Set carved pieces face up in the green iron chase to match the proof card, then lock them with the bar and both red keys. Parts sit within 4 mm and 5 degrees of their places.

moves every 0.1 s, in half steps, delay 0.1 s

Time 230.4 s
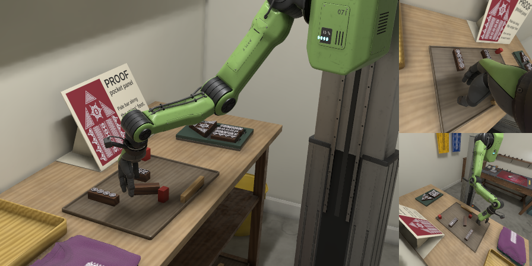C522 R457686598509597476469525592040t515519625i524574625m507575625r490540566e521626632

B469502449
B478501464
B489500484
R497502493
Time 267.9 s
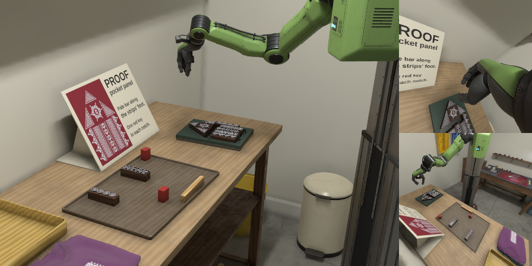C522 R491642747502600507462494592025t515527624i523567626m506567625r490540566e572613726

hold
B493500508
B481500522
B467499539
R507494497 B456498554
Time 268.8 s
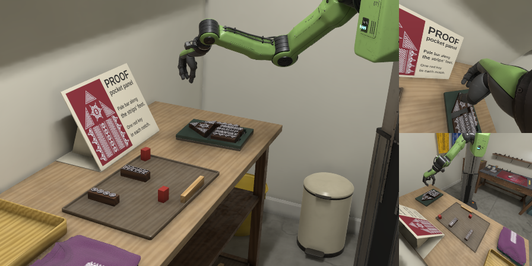C522 R495642721501600507445494583025t515527624i523567626m506567625r490540566e579613718

B446497564
B453497556
B463498544
B476499528
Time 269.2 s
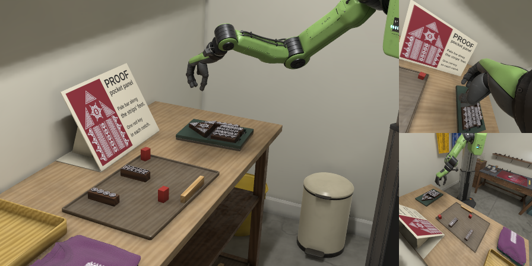C522 R504642700499600507430494571025t515527624i523567626m506567625r490540566e586613712

R496504500 B490499511
R494504501 B499499511
B501499525
R496500495 B501499545
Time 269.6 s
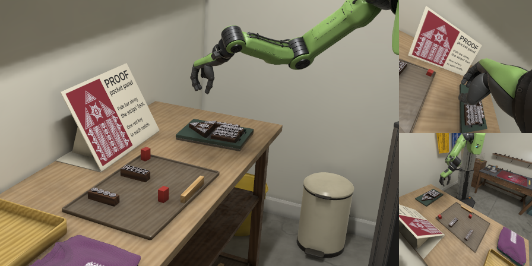C522 R507642694498600507426494567025t515527624i523567626m506567625r490540566e589613710

R502498494 B500499559
B500499566
B500499568
R500500500 B500499564
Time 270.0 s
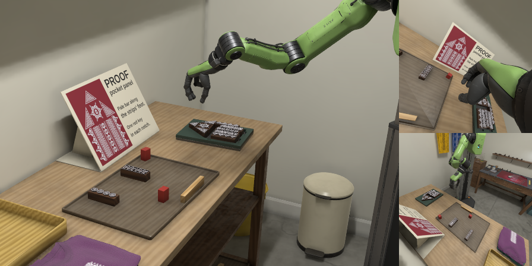C522 R503642666498600507417494555025t515527624i523567626m506567625r490540566e581613695

B500499554
B500499539
R502498501 B501499521
hold
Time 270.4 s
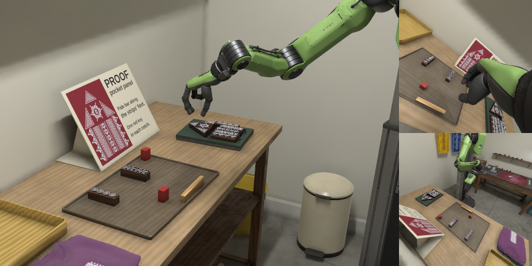C522 R503642637497600506409494541025t515527624i523567626m506567625r490540566e576613679

R500500504
hold
R500500500
hold
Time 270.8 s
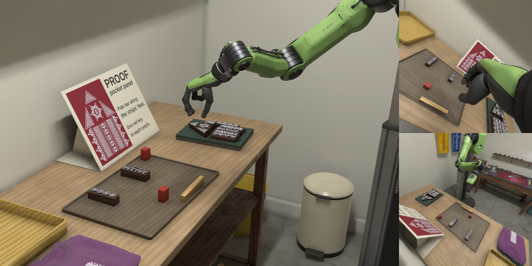C522 R503642636496600507408494540025t515527624i523567626m506567625r490540566e576613678

hold
hold
B500500500
R500504500
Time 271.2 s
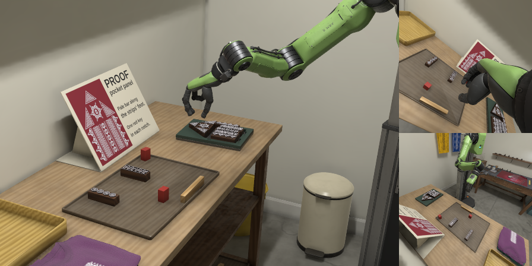C522 R503642636496600507409494540025t515527624i523567626m506567625r490540566e576613678

R500512500e500512500
R501526498e500526500
R500538500e500538500
R500548500e502544501
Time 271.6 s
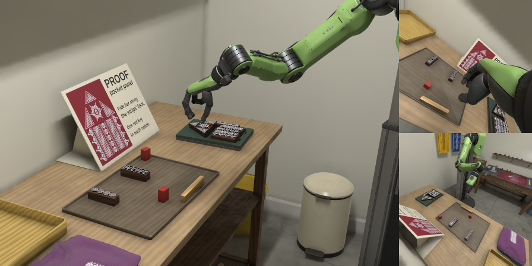C522 R504646636496600506408494540025t515527624i523567626m506567625r490540566e576616678

R500554500e502548501
R501552498e502548501
R501548498e500548500
R501546498e500546500
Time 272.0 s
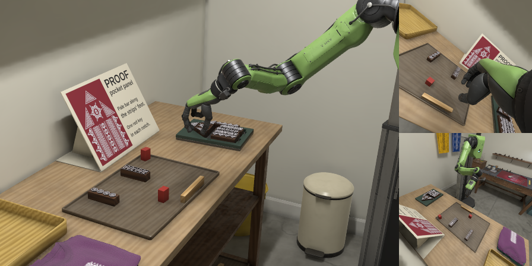C522 R503657636497600506408494540025t515527624i523567626m506567625r490540566e576625678

R500544500e500546500
R500546500e500546500
R500548500e500546500
R501546498e500546500
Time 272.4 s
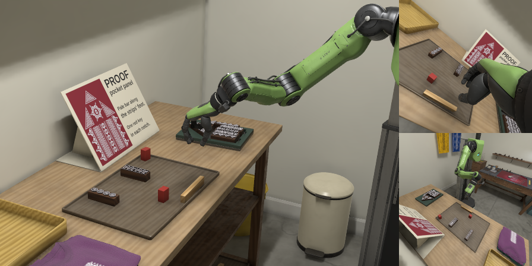C522 R503667636496600506408494540025t515527624i523567626m506567625r490540566e576635678

R501544498e500544500
R501544498e500544500
R500546500e500546500
R500544500e500546500
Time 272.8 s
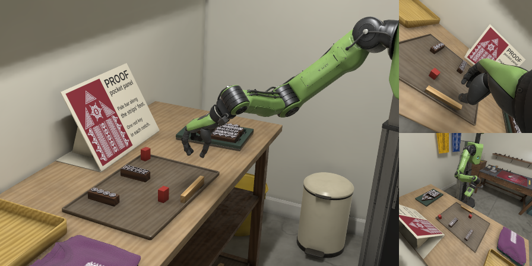C522 R504676636497600506408494540025t515527624i523567626m506567625r490540566e576645678

R500538500e498544499
R500524500e497534498
R500512500
R500502500
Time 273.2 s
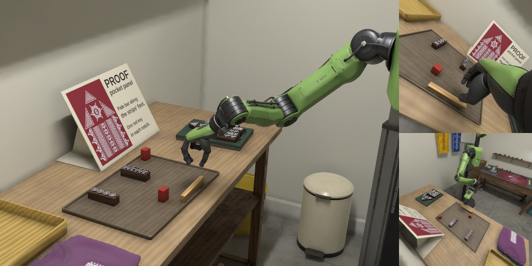C522 R503683636496600507409494540025t515527624i523567626m506567625r490540566e576654678

hold
hold
hold
R499512497498500499500
R496526495
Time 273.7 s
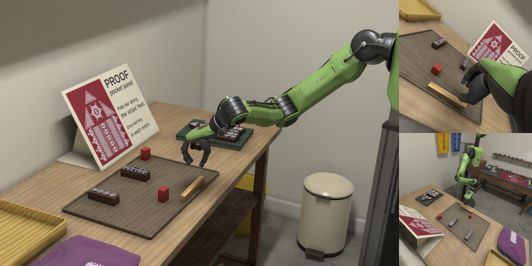C522 R503683636496600507409494540025t515527624i523567626m506567625r490540566e576654678

R494542494497500498500
R493552493495500497500
R494554494495500497500
R495548497494500498500
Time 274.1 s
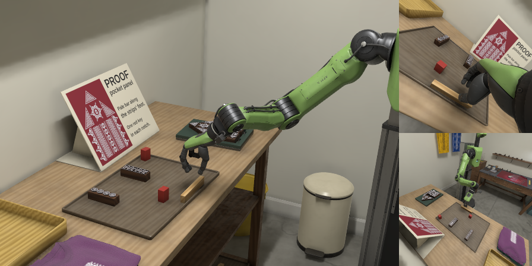C522 R502691635498600504408497540025t515527624i523567626m506567625r490540566e577656676

R498538499
R500528500
R500516500498500499500
hold
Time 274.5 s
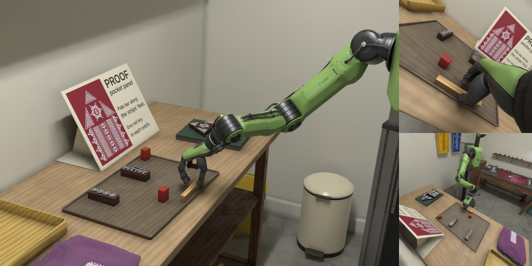C522 R502699634499600501408499540025t515527624i523567626m506567625r490540566e579658676

hold
hold
R502506501
R500512500
R500516500498500499500
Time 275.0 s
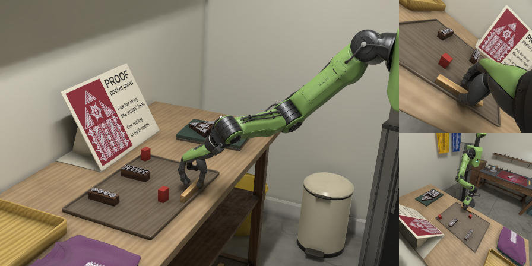C522 R502700634500600501408499540025t515527624i523567626m506567625r490540566e579658675

R500514500t500505500i500495500m500496500
Rt500506500m500495500
Rt500506500i500494500m500495500
Rt500505500i500494500m500495500
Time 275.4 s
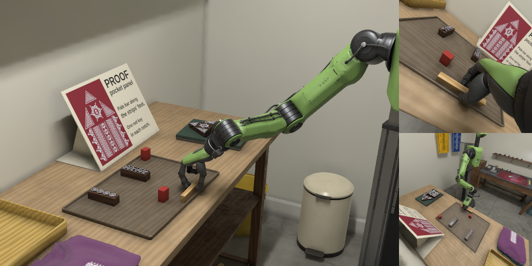C522 R502703634500600500408500540018t515530625i523563626m506564625r490540566e580658675

Rt500505500i500494500m500495500
Rt500500499i500499500m500497500
Rt501512496i499494498m500496498r500500499
Rt503524491i498489495m499491495r500500497
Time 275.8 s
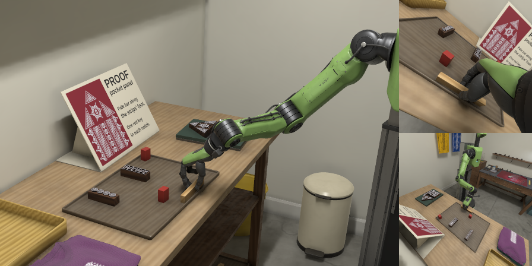C522 R502703634500600500408500540013t515532625i524560626m506560626r490540566e580658675

Rt504532486i497484494m499487493
Ri497485494r500500497
Ri497484493m500486493r500500497
R501492498
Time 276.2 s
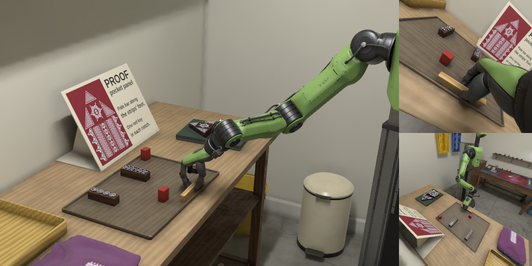C522 R502703634500600500408500540010t515535624i523559626m506559625r490540563e580658675

R501482498502500501500r500500497
R498468499
R500454500503500502500r500501497
R498434499503502502500
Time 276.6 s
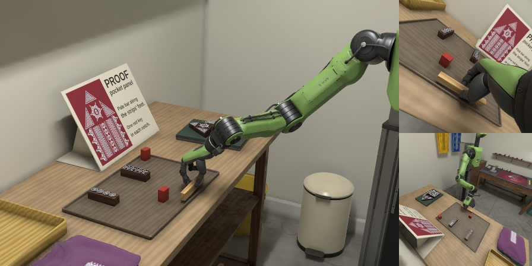C522 R502700634500600501408499540010t515535624i523559625m507559625r490540560e579658675

R498420503503504507500
R493434533503506518500i498484494r500501498
R493462571502506530500
R498490605504506535500
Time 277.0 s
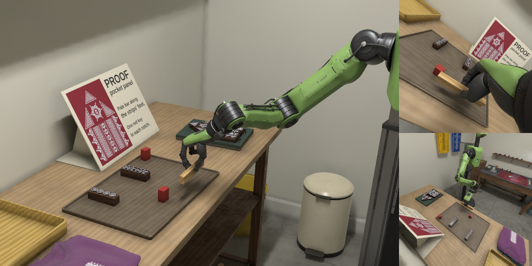C522 R501686636493600503410492542010t515535624i523559625m507559625r490542557e576654679

R504502621505504536500
R510502615509498531500
R512496602512494526500
R510496589515492517500
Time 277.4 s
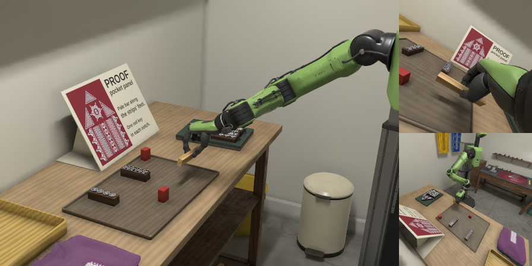C522 R500685660468595507416468543010t515535624i524559626m507559625r490542556e579643707

R508498581519492512500
R506500570521492508500
R507500556520490506500
R507502538517490503500
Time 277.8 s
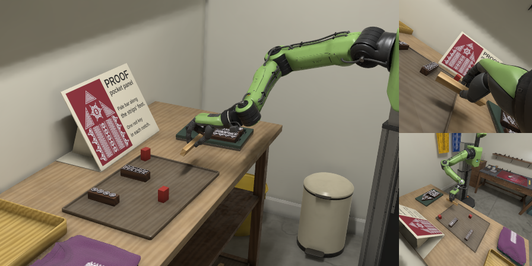C522 R501683677457589516417454533010t515535624i524559626m507559625r490542556e575620721

R506502520512492500500
R502502508507498500500
R501502503503500499500
hold
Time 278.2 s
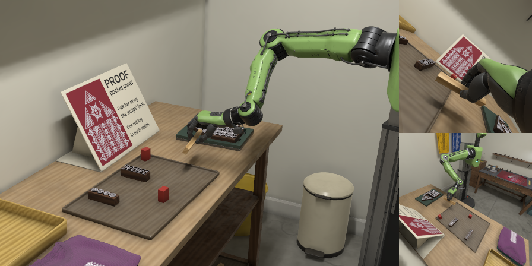C522 R502684683455587521416451524010t515535624i524559626m507559625r490542556e570608719

R502500501
hold
hold
hold
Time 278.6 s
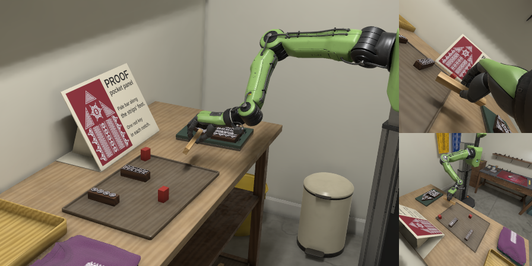C522 R502684683455587522416451524010t515535624i524559626m507559625r490542556e570608719

B495500501
B485500503
B473500505
B463500507
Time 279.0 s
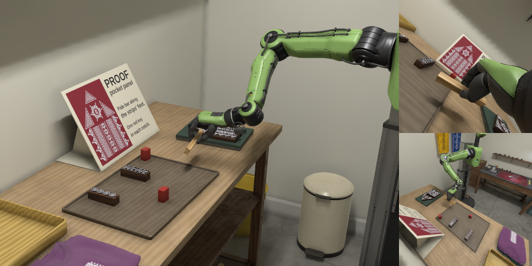C522 R504684684455587522416451523010t515535624i524559626m507559625r490542556e572609721

B454500509
B446500511
B440499513
B434499514
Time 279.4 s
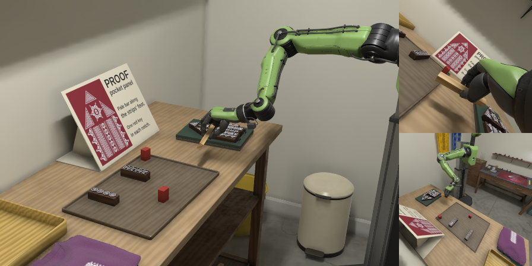C522 R515684696455587520416451521010t515535624i524559626m507559625r490542556e581609733

B431499514
B430499514
B431499515
B432499514
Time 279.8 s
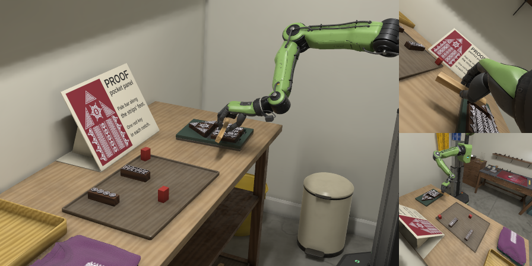C522 R531684712453587518415451517010t515535624i524559626m507559625r490542556e594609751

B436499514
B442499513
B449500511
B458500508
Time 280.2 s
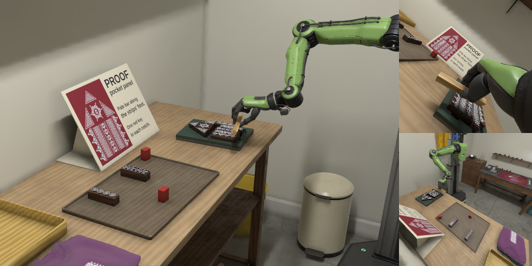C522 R544684727453587516414451514010t515535624i524559626m507559625r490542556e606608769

B467500507
Rt504529487m498485492r500501500 B478500506
B489500503
hold
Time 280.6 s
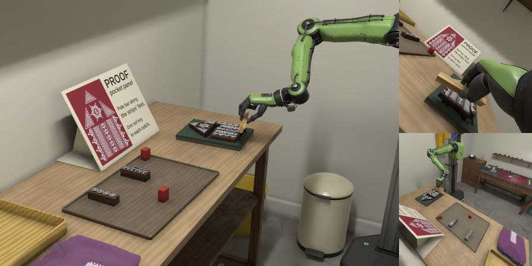C522 R550683735452587515414451512010t515535624i524559626m507559625r490543556e612608779

hold
hold
hold
hold
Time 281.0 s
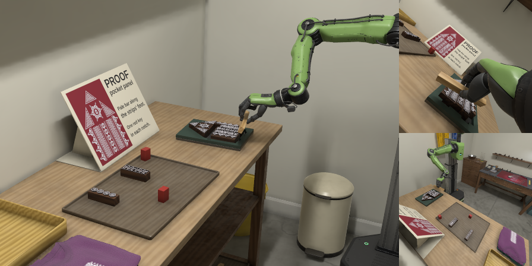C522 R550684734453587515414451512010t515535624i523559626m506559625r490543556e613608780

hold
hold
R506510513496506500500
R512522526491514499500
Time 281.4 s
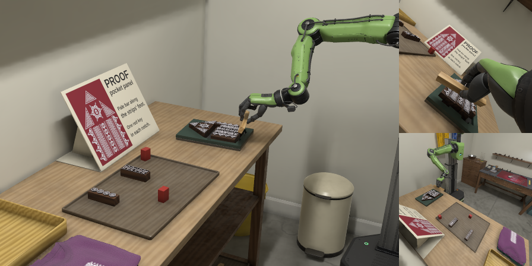C522 R550684735453587515414451513010t515535624i523559626m506559625r490543556e613609780

R514536537486518496500
R513542539484518495500
R509542527488512493500
R503538511494506491500
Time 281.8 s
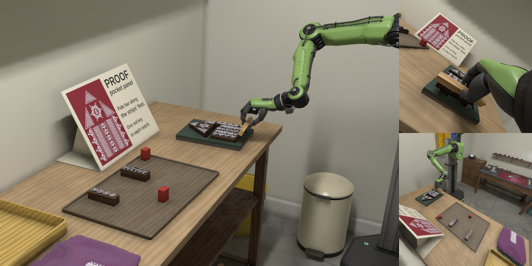C522 R553692742457589512415455528010t515535624i523559626m506559625r490543556e616614783

R499530502496502491500
R496522502497500493500
R488512504
R481504507500500500500
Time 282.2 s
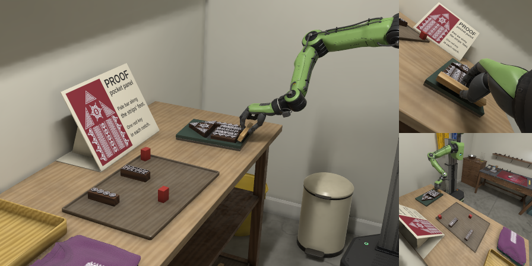C522 R553698743462592510413461530010t515535624i523559626m506559625r490543556e620621785

R472500511
R466500512
R472498511499500502500
R482498505
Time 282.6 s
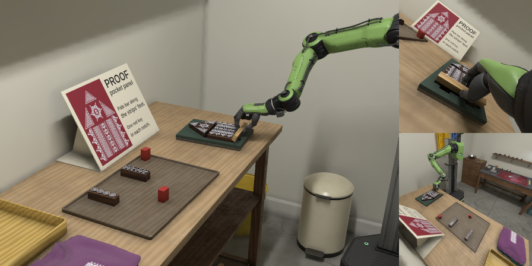C522 R547698745461592511413460530010t515534624i523559626m506559625r490543556e621623785

R491498504
R496498502
hold
hold
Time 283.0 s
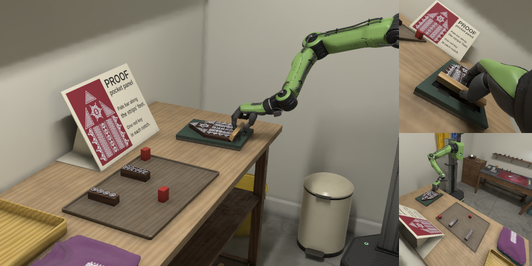C522 R545698746461592510414460530010t516534624i523559626m506559625r490543556e620623785

R507500500
R513500499
R515500498
R511502497
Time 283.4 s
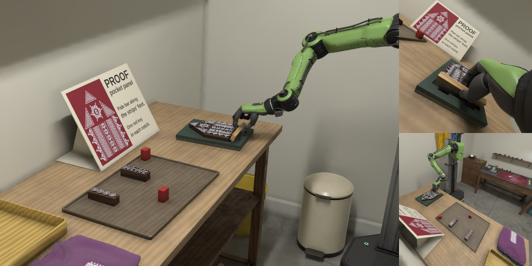C522 R547698746461592510413460530010t516535624i523559626m506559625r490543556e620622785

R506506499501500498500
R503512499499500497500
R501510498499500497500
R500504496t503529488m499486493
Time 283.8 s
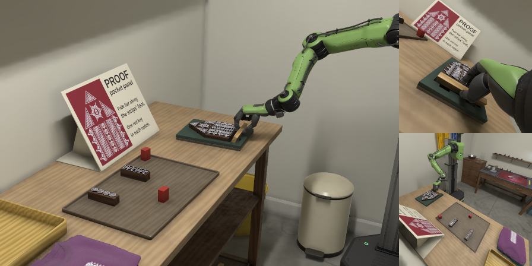C522 R548700745463592510413461530010t515535624i523559626m506559625r490543556e621623785

R499500494
R499500494
R499502497498500499500
R500504500
